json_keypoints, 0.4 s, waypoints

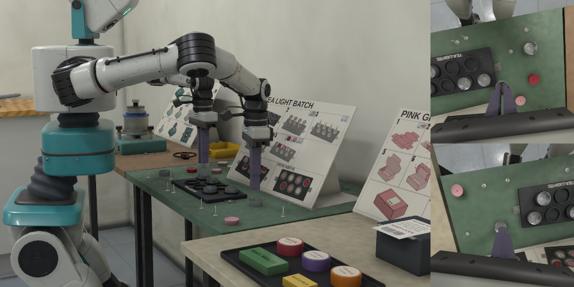R 507 -163 855, 0 0 -100, 0 100 0, 0. L 416 163 857, 0 1 -100, -26 96 1, 7. Base. Camera 146 -1644 1242, 17 97 -18, 99 -17 -1
{"right": {"points": [507.5, -163.5, 975.3, 506.9, -173.0, 855.3, 507.0, -153.0, 855.4]}, "left": {"points": [415.0, 162.2, 977.0, 412.0, 176.0, 857.1, 419.0, 150.3, 856.9]}, "base": [0.0, 0.0, 0.000]}

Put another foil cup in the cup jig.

{"right": {"points": [509.6, -168.8, 954.6, 509.3, -179.2, 834.6, 509.3, -158.2, 834.6]}, "left": {"points": [394.6, 65.1, 977.0, 391.2, 79.8, 857.0, 399.0, 50.9, 857.0]}}
